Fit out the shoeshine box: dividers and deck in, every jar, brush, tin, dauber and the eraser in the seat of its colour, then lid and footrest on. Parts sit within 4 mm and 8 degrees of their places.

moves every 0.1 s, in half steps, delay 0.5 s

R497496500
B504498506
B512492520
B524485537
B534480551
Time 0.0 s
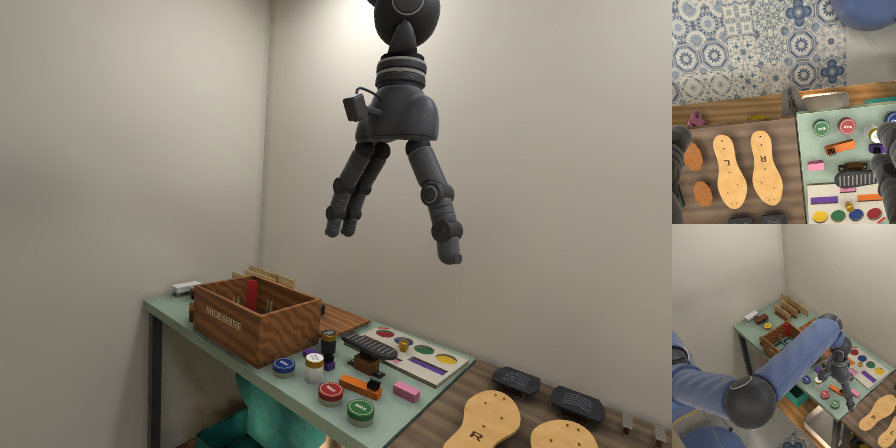C507 R518514365500600500437500578152t500408677i515590678m485590678e464397274

B539478559
R501502506 B539477560
B534480554
B525485540
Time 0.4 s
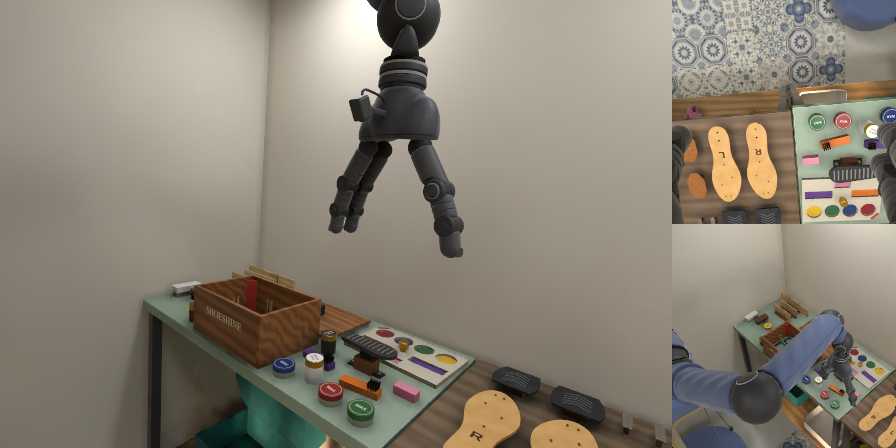C507 R523513376500600501433500574152t500408677i515590678m485590678e476397283

B514492521
hold
hold
R497498499
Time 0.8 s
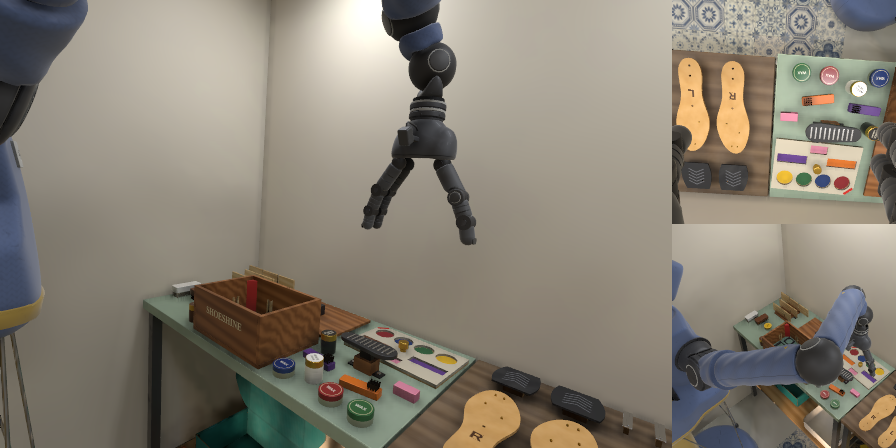C507 R539515411499600500423499563152t500408677i515590678m485590678e500397307

hold
hold
hold
hold
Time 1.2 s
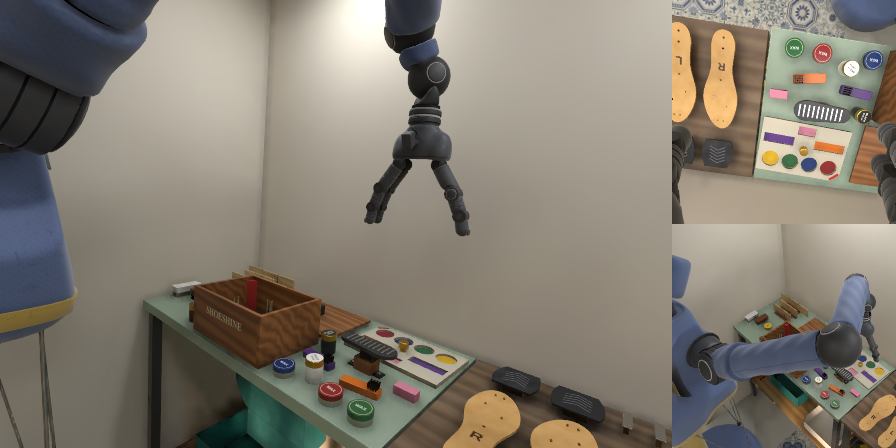C507 R540513423500600500419500559152t500408677i515590678m485590678e512397320

hold
hold
hold
R498496501
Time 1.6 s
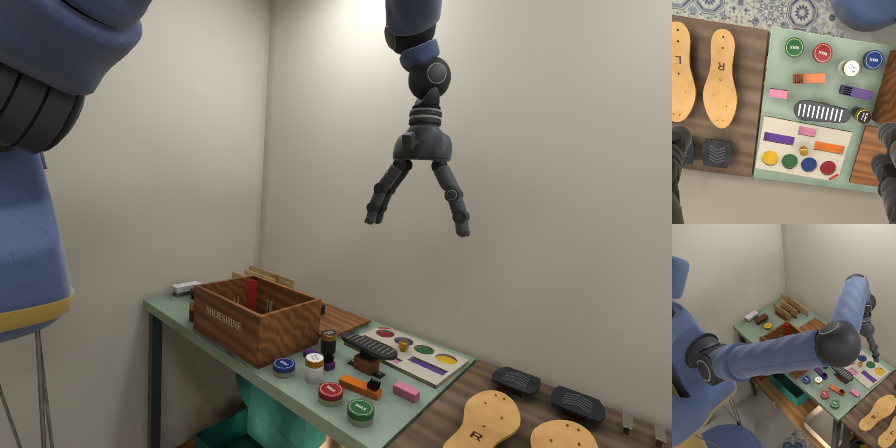C507 R541514424499600500419500559152t500408677i515590678m485590678e512397322

R497484499e504492500
R496468500e504476498
R496452500e502462499
R496444500e500458500
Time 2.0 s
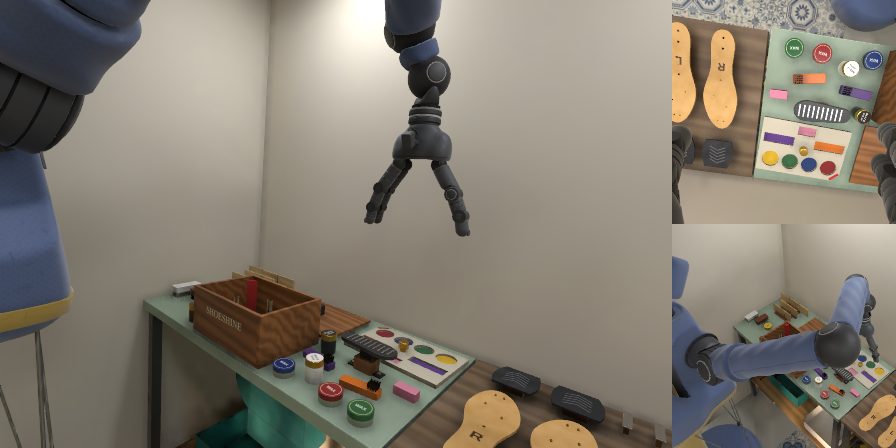C507 R541514423500600500419500559152t500408677i515590678m485590678e512397321

R496444500e500458500
R497452499e503462501
R497460499e504466500
R497468499e509470501
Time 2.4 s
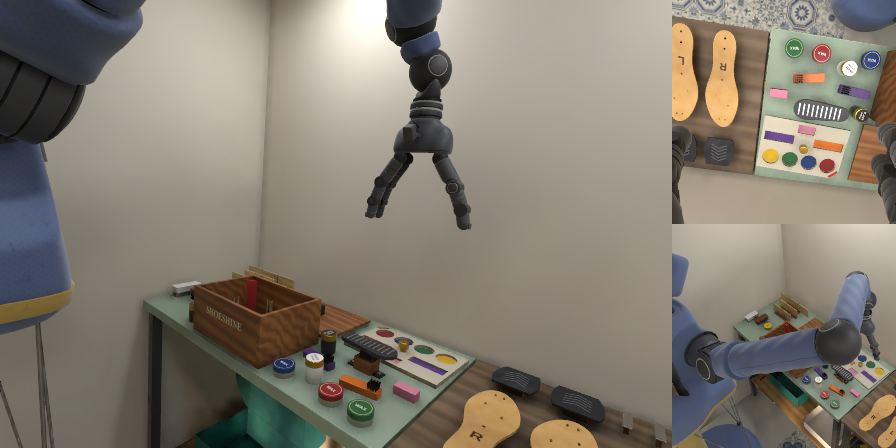C507 R541508423499600500419500559152t500408677i515590678m485590678e512391321

Re509484501
hold
R496498500
hold
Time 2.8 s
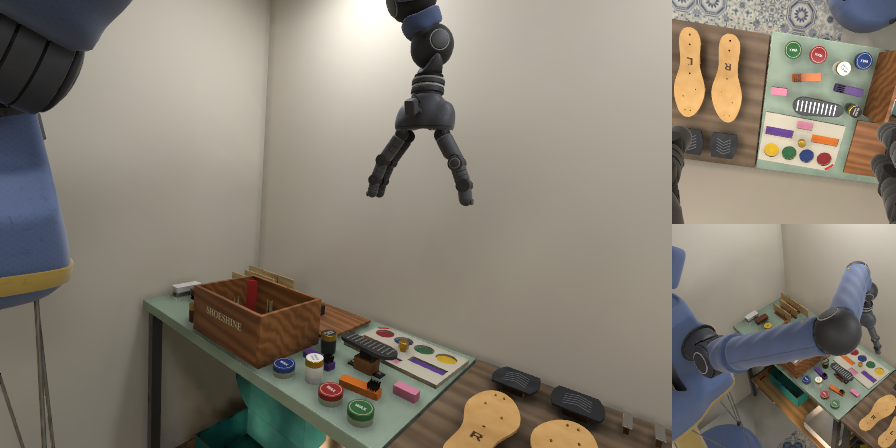C507 R541498423499600500419500559152t500408677i515590678m485590678e512382321

hold
R490498502
R484504502t500504500i500496500m500496500
R474526504499498498500t500512500i500488500m500488500
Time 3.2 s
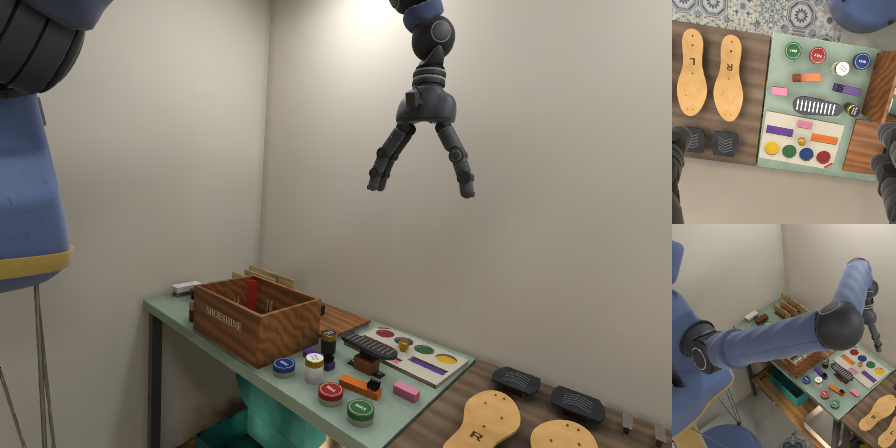C507 R541497423499600500419500559152t500408677i515590678m485590678e512379321

R464550508498496496500
R454576510498494494500t500510499i500490499m500490499
R449590512497492493500t500508499i500490499m500490499
R444600512497490493500t500507500i500489500m500489500
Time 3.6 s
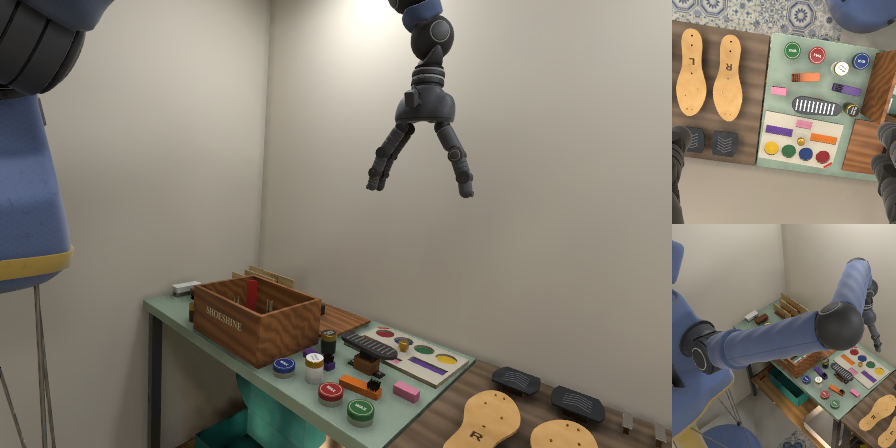C507 R540497423500600500419500559152t500408677i515590678m485590678e512379321

R443602513499490492500t500506500i500488500m500488500
R442604511498490490500t500506500i500487500m500487500
R442602511496488491500t500507500i500488500m500488500
R443602513496488491500t500508500i500488500m500488500
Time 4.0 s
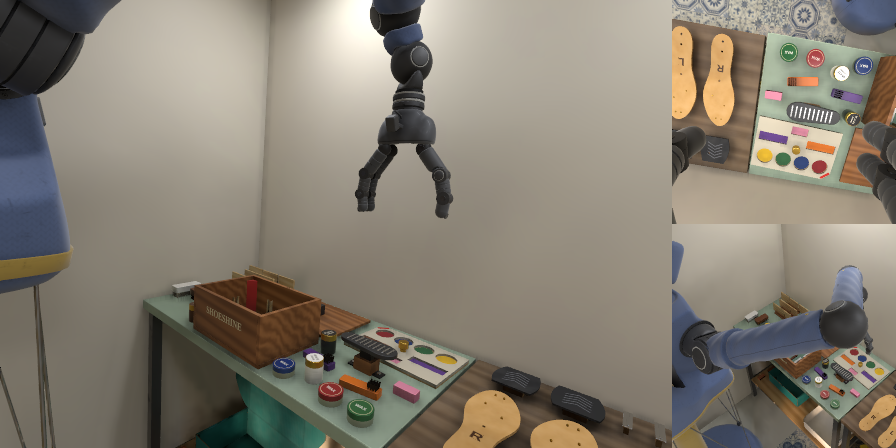C507 R531512426503600498417504556128t500423677i515574678m485574678e516382328

R443602513496488491500t500508500i500488500m500488500
R442604511496488491500t500509500i500488500m500488500e530550611
R444604510496490491500t500509500i500488500m500488500
R444604510497490493500t500510500i500488500m500488500
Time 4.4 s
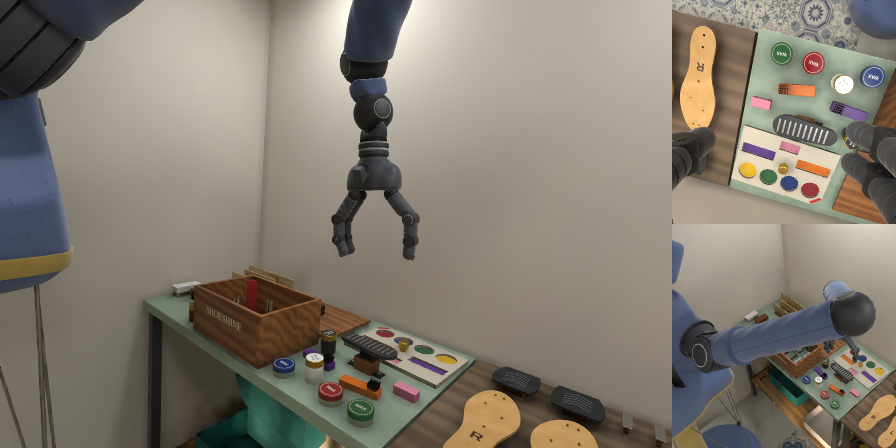C507 R520535428510599495413512549105t500432677i515559678m485559678e522386345

R444600512498490494500t500510500i500489500m500489500e517574614
R452588509498492494500t500511500i500495500m500495500e527594577
R460570508t500512500i500496500m500496500e525592550
R473548503499498498500t500512500e516562533
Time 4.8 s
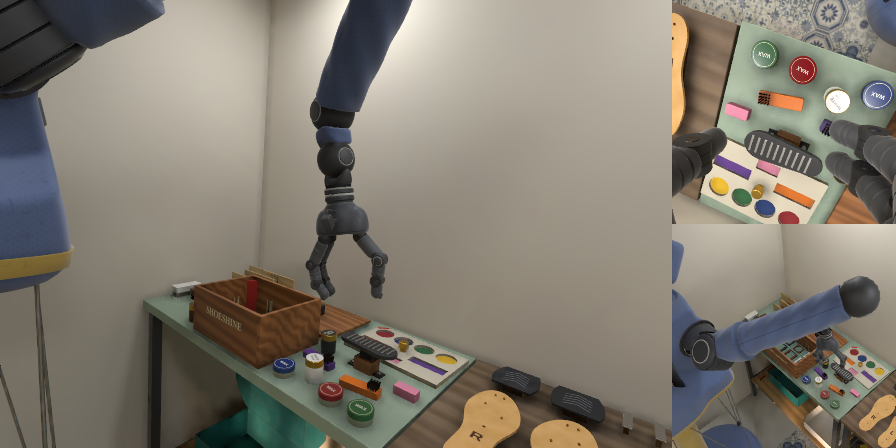C507 R510555430517598492411519542084t500441677i515547678m485547678e526391364

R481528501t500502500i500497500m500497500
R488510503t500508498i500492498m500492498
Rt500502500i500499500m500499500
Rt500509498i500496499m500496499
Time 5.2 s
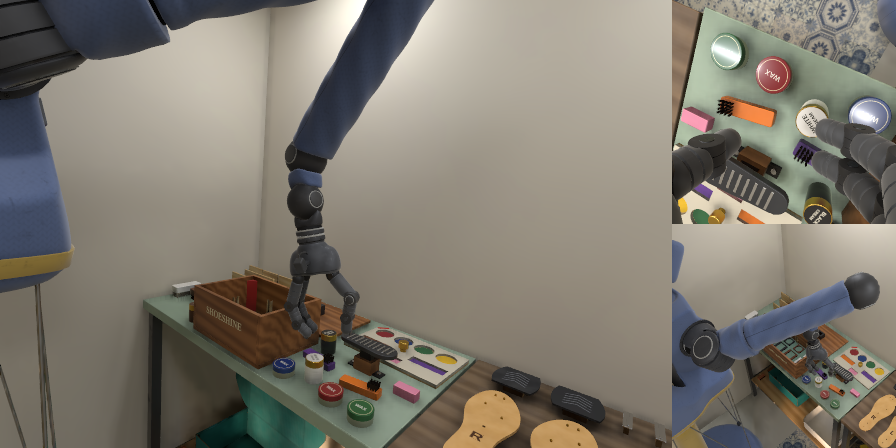C507 R499577433522597490410524536058t500455677i515536678m485536678e531411392

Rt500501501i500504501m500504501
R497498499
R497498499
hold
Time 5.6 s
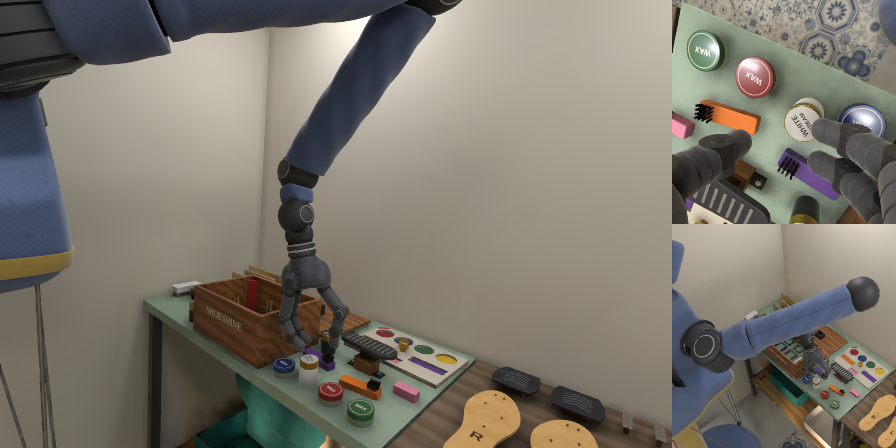C507 R497581433523597490410525535044t500464676i515530677m485530677e531415397

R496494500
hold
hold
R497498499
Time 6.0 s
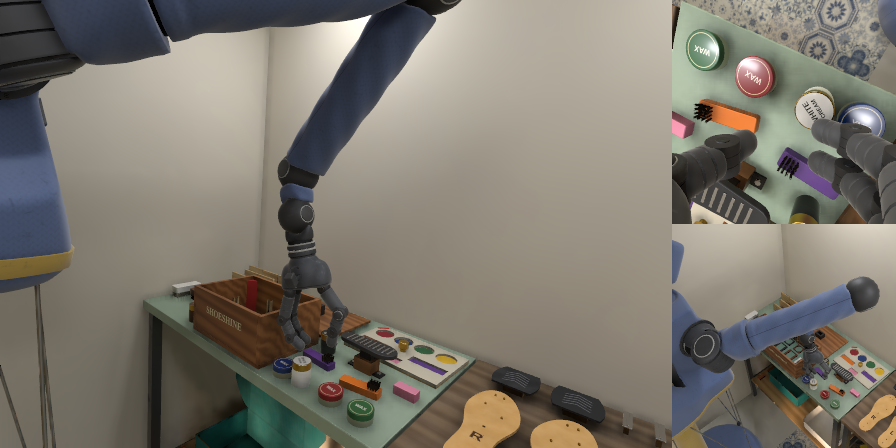C507 R497581433522597490410524535046t500465677i515533678m485533678e531415397

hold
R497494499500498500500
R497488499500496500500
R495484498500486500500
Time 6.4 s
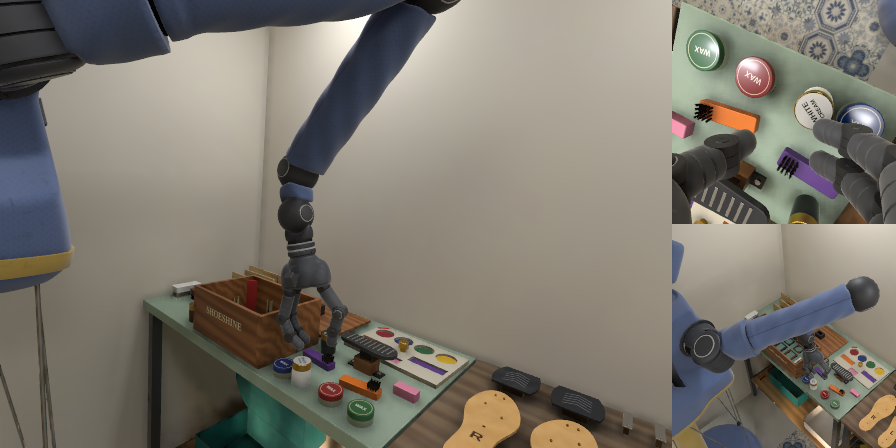C507 R497581433522597490410524535047t500465677i515534678m485534678e531415397

R490486496501470502500
R486492493502454504500
R485498491501444502500
R485502489500436500500
R482504488500434500500
R485506489502438499500e522528433
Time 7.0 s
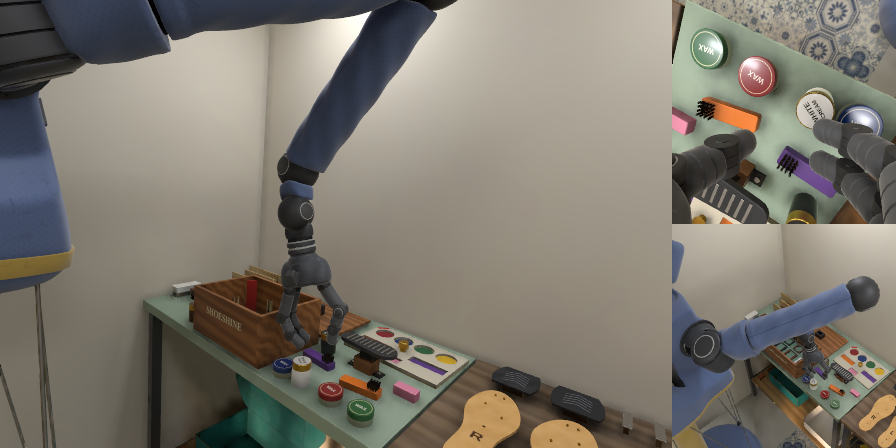C507 R497579433523597492408524531047t500465677i515534678m485534678e531413395

R485506491501448497500e522530439
R485506491501462497500e515524457
R487504495501478497500e510516472
R490500496502490499500
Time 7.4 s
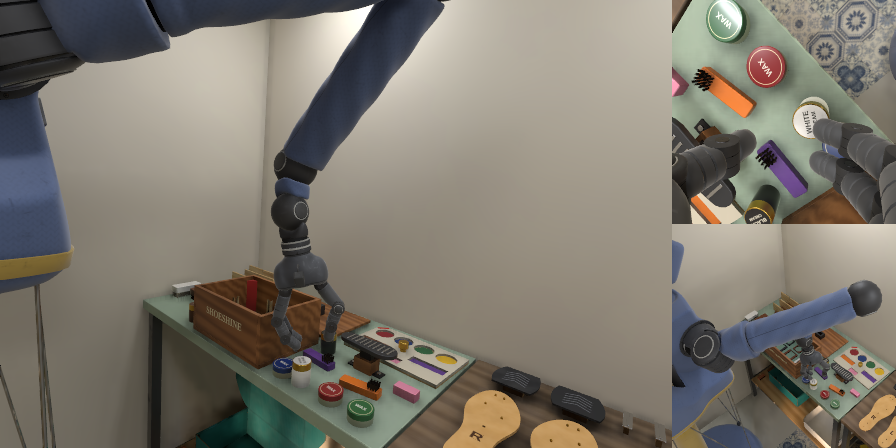C507 R494579431523597501403523493047t500465677i515534678m485534678e533414388

R493498499500496500500
hold
R497498499
hold
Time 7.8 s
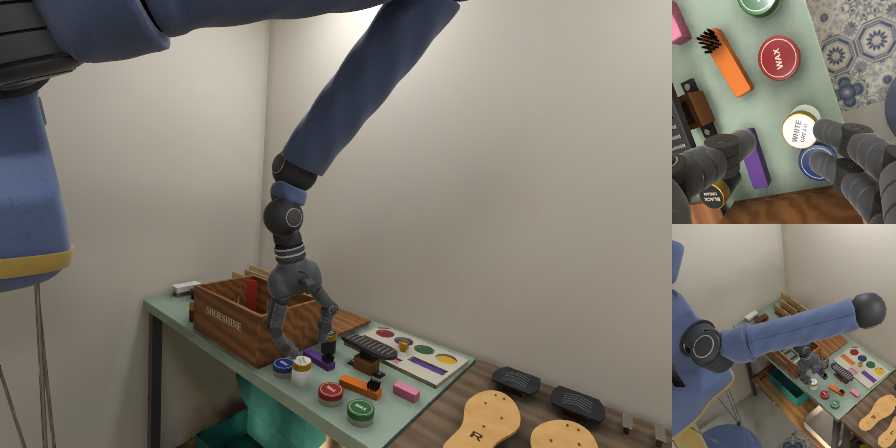C507 R491581429521597510414524456047t500465677i515534678m485534678e536419379

R497502499
R497508499
R497520499
R497534499
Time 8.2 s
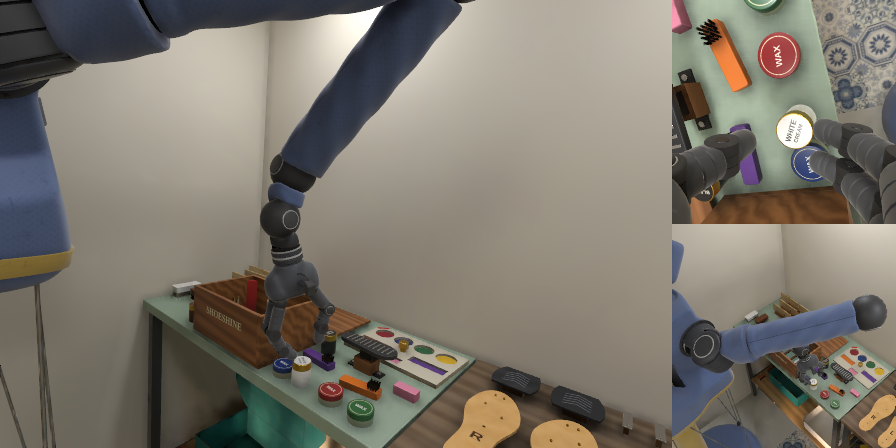C507 R490581429521597511415524453047t500465677i515534678m485534678e537419378

R497538499
R498532501e505524511
R498522501e499508518
R496516500e496498521
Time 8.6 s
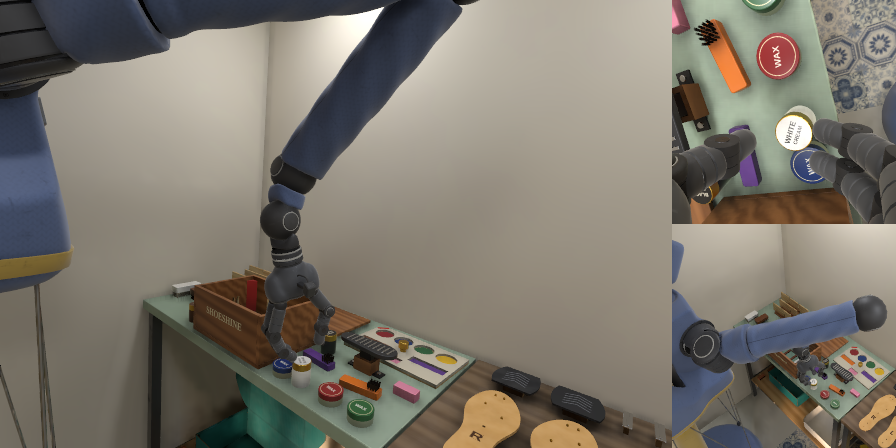C507 R491583429521597511415524453047t500465677i515534678m485534678e537421379

R497508499e496498512
R497502499
hold
hold
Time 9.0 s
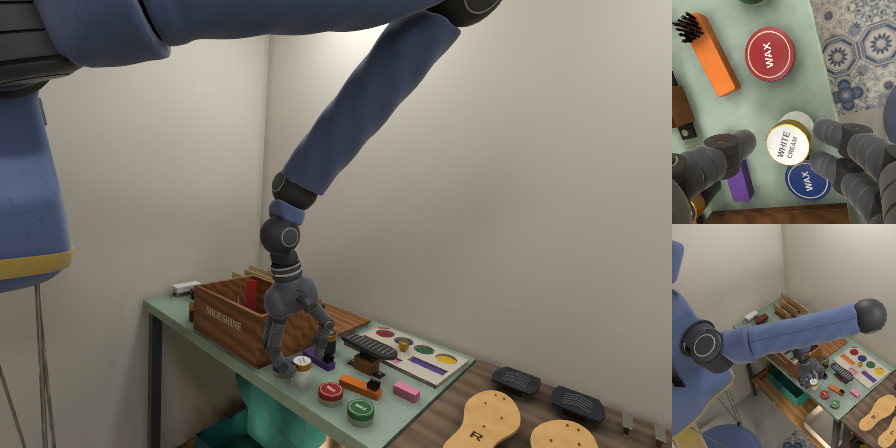C507 R491590429521597511415524453047t500465677i515534678m485534678e538426382

Rt500509500i500492500m500492500
Rt500512500i500488500m500488500
Rt500511500i500488500m500488500
Rt500501499i500500499m500499499
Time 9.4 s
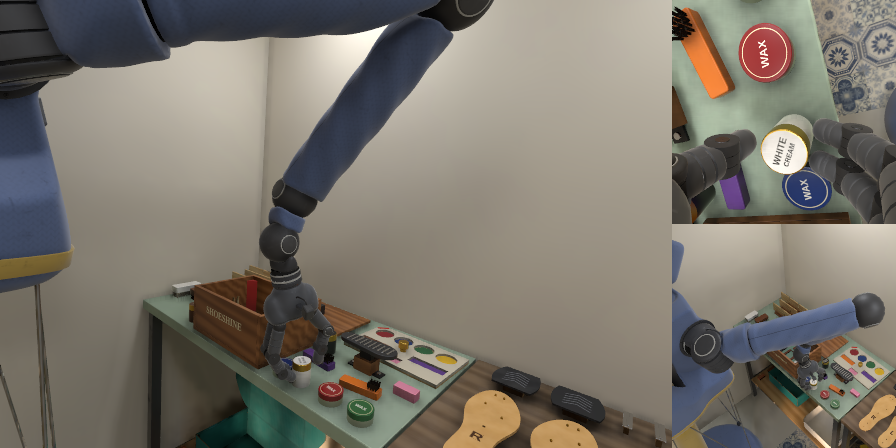C507 R491593429521597511415524453047t500465677i515534678m485534678e537425387

Rt500504497i500500498m500497498
Rt500508496i500498498m500495497
Rt500507497
Rt500508498i500495499m500492498
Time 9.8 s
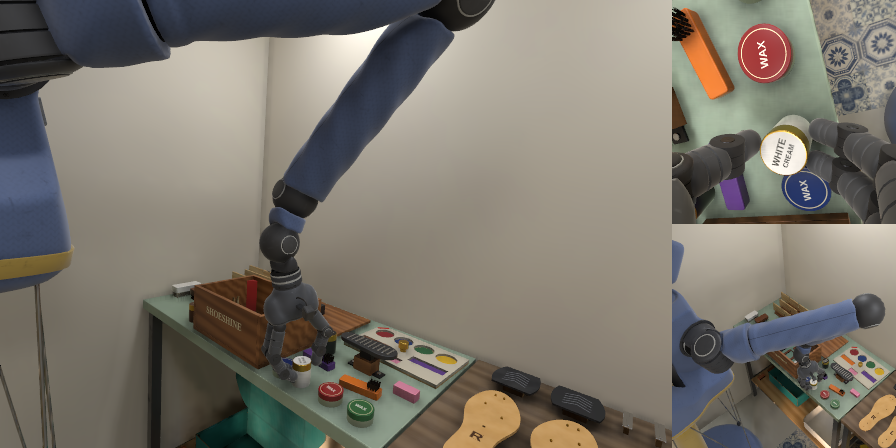C507 R491593429521597511415524453033t500471677i515526678m485528679e537425387

hold
Rt500507499
hold
hold
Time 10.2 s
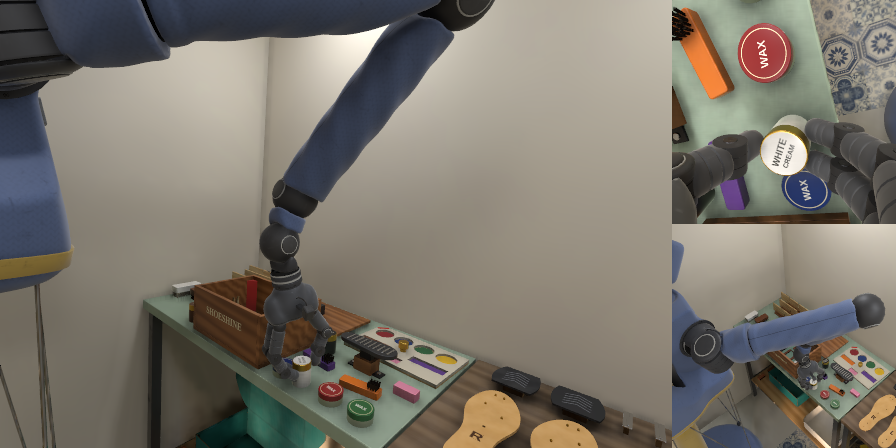C507 R491593429521597511415524453033t500472676i515527677m485529678e537425387

hold
R496496502
hold
hold
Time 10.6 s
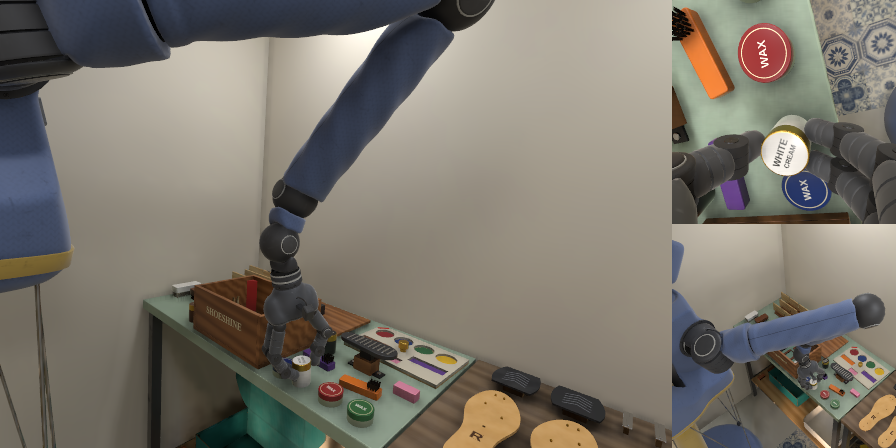C507 R491593429521597511415524453032t500473676i515526677m485529678e537425387

hold
R496486500
R498472501
R502448504
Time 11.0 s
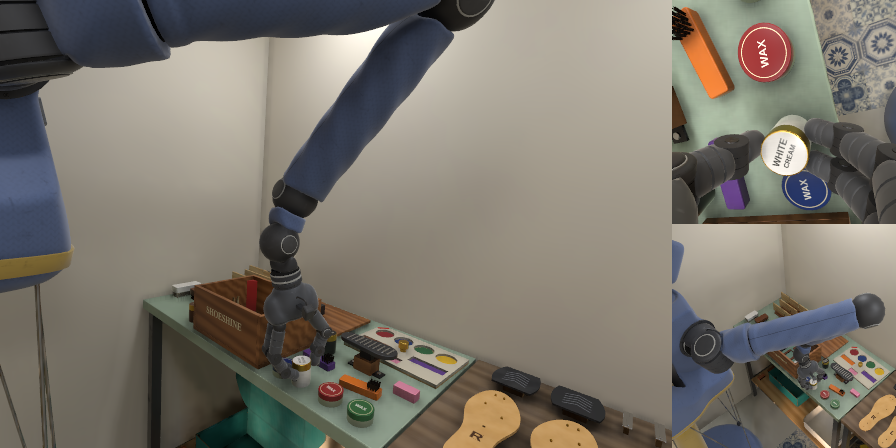C507 R491593429521597511415524453032t500473676i515526677m485529678e537425387

R508424508
R514402514
R520388518
R521380519
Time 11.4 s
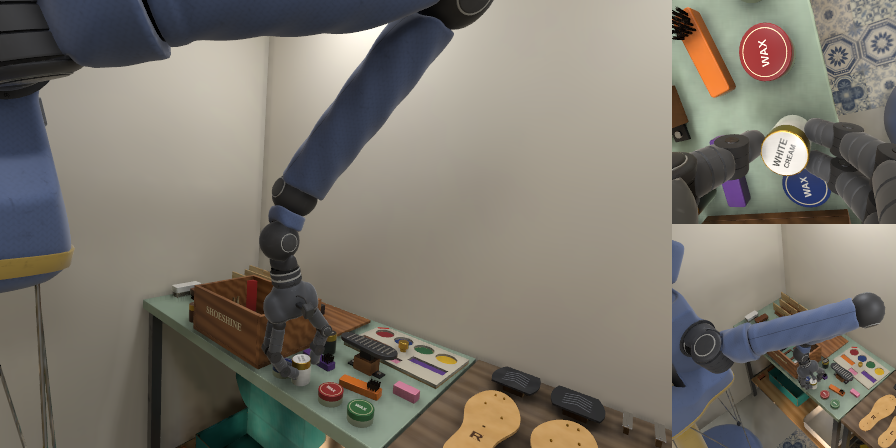C507 R491590429521597511415524453032t500473676i515526677m485529678e536423387

R522378521
R522380521e477442412
R521384519e484464407
R519398516e481466423
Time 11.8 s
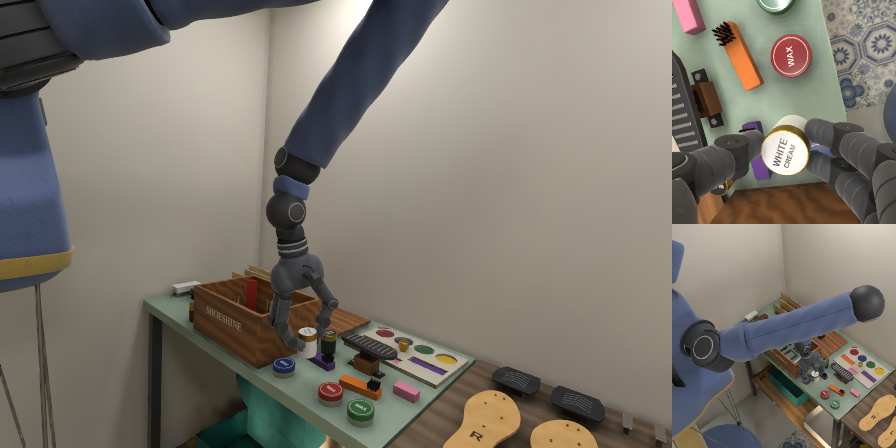C507 R493575431521597512415524453032t500473676i515526677m485529678e534411380

R515414515
R508438514
R504460509
R502482504
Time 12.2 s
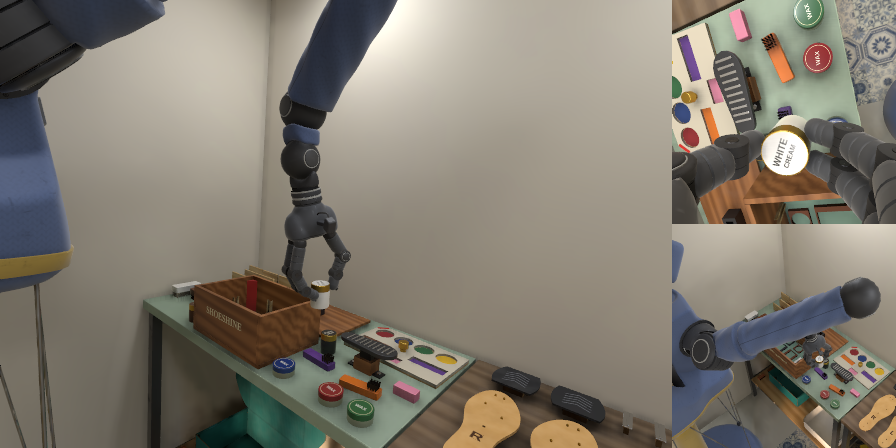C507 R499547436521597512415524453032t500473676i515526677m485529678e526391359

hold
R497498499
hold
R497496499
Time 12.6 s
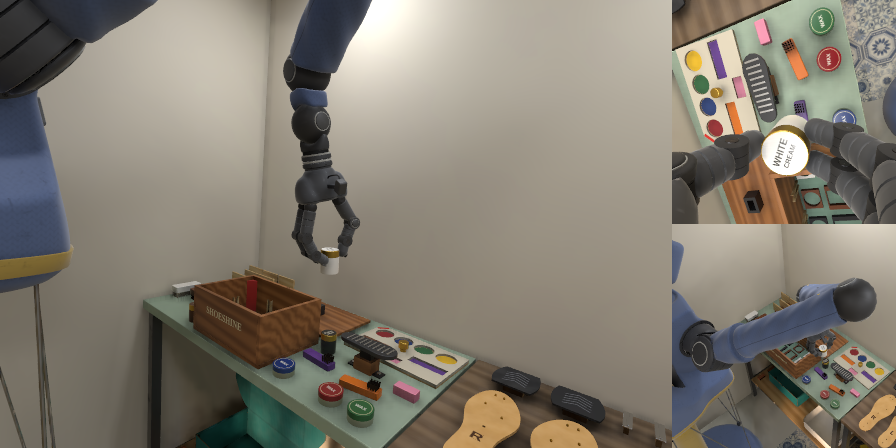C507 R502534438521597511415524453032t500473676i515526677m485529678e522384353

R501502491
R506508478
R517520456
R526532437
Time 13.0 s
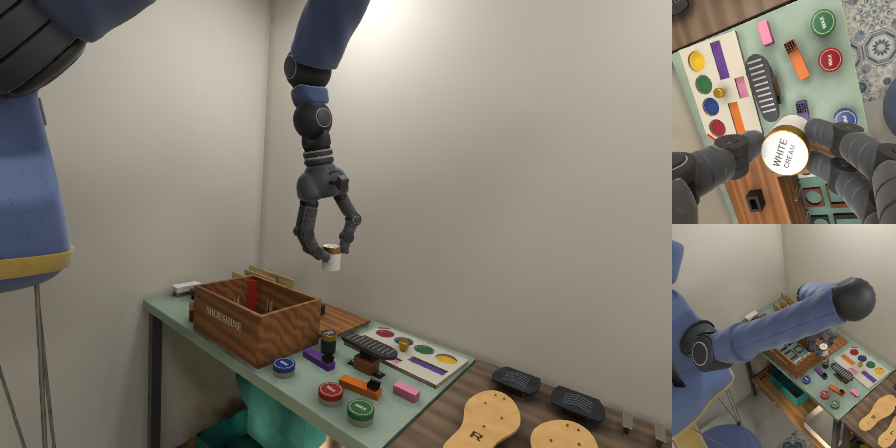C507 R502533438521597511415524453032t500473676i515526677m485529678e521383352

R533540422
R537546411
R536546409
R535546412e504604367
